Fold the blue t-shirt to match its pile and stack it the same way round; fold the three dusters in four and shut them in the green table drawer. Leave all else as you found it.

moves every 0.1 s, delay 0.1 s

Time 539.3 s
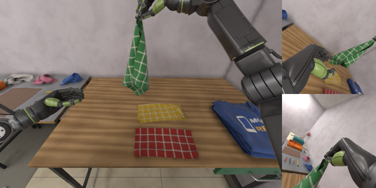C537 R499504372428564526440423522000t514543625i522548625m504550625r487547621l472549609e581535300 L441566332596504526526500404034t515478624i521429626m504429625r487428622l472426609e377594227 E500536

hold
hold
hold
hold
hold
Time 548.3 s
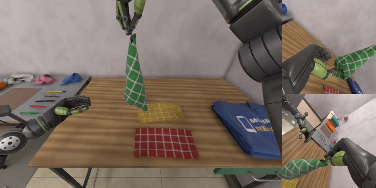C537 R491513348487596524401487496000t512544624i522549625m504549625r487547621l472549609e563514294 L446574331596501526526500404034t515478624i521429626m504429625r487428622l472426609e380600225 E500536

R497505487501497491500 L503504497
R499504491501498493500 L502503498
R500503494t502499500i499502500m500501500r500504500l500504500
hold
Rt502500500
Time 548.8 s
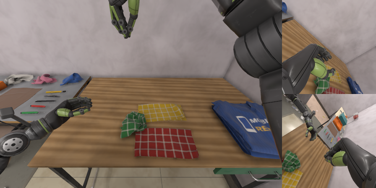C537 R490514345498597526400500492000t513543625i521549625m504550625r487549621l472551609e558510292 L447576331596500526526500404034t515478624i521429626m504429625r487428622l472426609e381601225 E500536

Rt502506498i500499499m500499499
Rt502504499i500500499m500499500
hold
R501503496t502503499i500501500 L500501497
Rt502503499i501502500 L501501496
R502503497t502502499
hold
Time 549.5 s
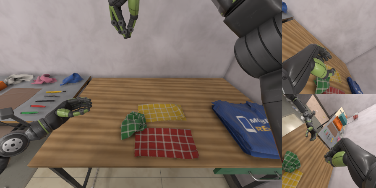C537 R490514344498597526400500492000t513541624i521549625m504551626r487551621l472553609e559511292 L447576330596500526526500404034t515478624i521429626m504429625r487428622l472426609e381601224 E500536

L500500498
hold
hold
hold
hold
hold
hold
hold
Ri501503500
Rt501502499
hold
Rt501503499
Ri500502500m500499499
Rt501504499
hold
hold
Rt501503499
hold
hold
hold
hold
Ri501503500
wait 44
Rt500502499i501503501
hold
Rt500503499
Rt500503499i500502500
R501504497t500502499i501503500m501500500r500501501l500501500
R500514495499500500500t500493501i502510502m500508501r500509501l499508501
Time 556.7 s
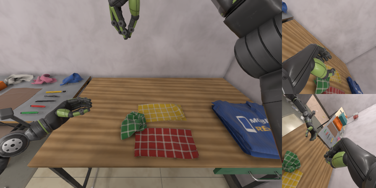C537 R490515344498597526400500492000t513542624i523549625m504550625r487551621l472553609e559511292 L447576330596500526526500404034t515478624i521429626m504429625r487428622l472426609e382601224 E500536

R499526493498501500500t500479501i501521503m500518501r500515501l499519501
R497539491497502500500t500474500i501528501m500520500r500526500l500522500 L500500498
R496547490497502500500t501480499r500518499l501514499e517525513 L499500498
R495550490497502500500t501491499i498510497m500511499l502509499e516525511 L498500498
R495548489496502500500t501497500i498505498m500507500r500503500l501505499
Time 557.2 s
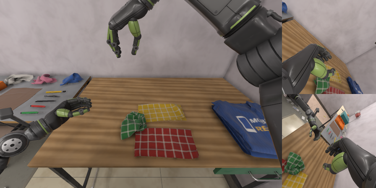C537 R488530341499598522400500494039t513518624i524573628m504570625r487575622l472575610e568518297 L446576330596500526526500404034t515478624i521429626m504429625r487428622l472426609e381601224 E500536

R496547490496502500500t501500501 L498500498
R496547491496503500500 L497500498
R496546491496503501500e505524509 L497500498
R497544491496502501500e504524508 L498499497
R497543492496502500500t501501500i499499500e502523507 L497499497
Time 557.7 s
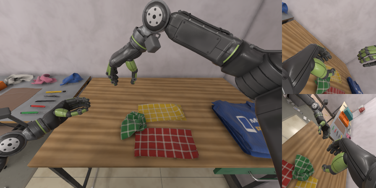C537 R485555337499599515400500498048t514515625i522578626m504577625r487578622l473580609e575530301 L445576330596500526526500404034t515478624i521429626m504429625r487428622l472426609e382602224 E500536

R497543493496502500500 L497500498
R497542493497502500500 L496500498
R498542493497502500500 L496499498
R498540494496502500500 L496500498
R498539494496502500500e496521505 L496500498
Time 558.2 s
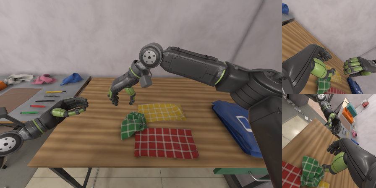C537 R483578333500600508400500502046t515516625i521577626m504577625r487578622l473580609e578541303 L443575330596500526526500404034t515478624i521429626m504429625r487428622l472426609e383602223 E500536

R498539494497502500500e497521504 L495500498
R498538494498502500500e496522504 L494499498
R498537494498502501500e497521503 L493499498
R498536495498502501500e496523503 L493499498
R499534496499502500500e494521503 L494499498
